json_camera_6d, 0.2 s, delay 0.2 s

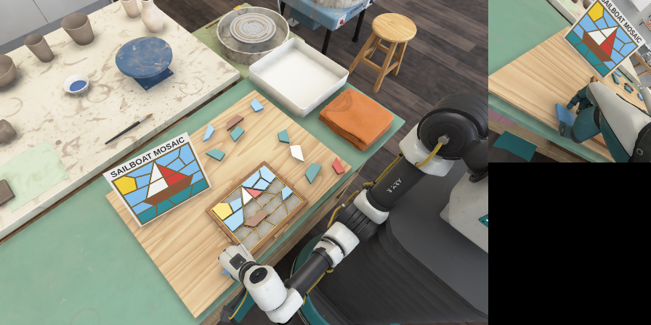R -35 308 851, 0 47 88, -68 -65 34, 20, tips 15 22 124, 15 70 126, 6 44 74, -10 40 66, -22 40 59. Base. Camera 924, -1 -49 -87
{"arm": {"position": [-0.035, 0.308, 0.851], "rotation": [-0.736, 0.597, -0.320, -0.677, -0.650, 0.345], "gripper": 0.020, "thumb": [0.015, 0.022, 0.124], "index": [0.015, 0.070, 0.126], "middle": [0.006, 0.044, 0.074], "ring": [-0.010, 0.040, 0.066], "little": [-0.022, 0.040, 0.059]}, "base": [0.000, 0.000, 0.000]}

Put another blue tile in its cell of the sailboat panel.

{"arm": {"position": [-0.035, 0.310, 0.854], "rotation": [-0.736, 0.596, -0.320, -0.677, -0.650, 0.345], "gripper": 0.001, "thumb": [0.015, 0.027, 0.124], "index": [0.015, 0.061, 0.126], "middle": [0.006, 0.043, 0.074], "ring": [-0.010, 0.040, 0.066], "little": [-0.021, 0.040, 0.059]}, "base": [0.000, 0.000, 0.000]}
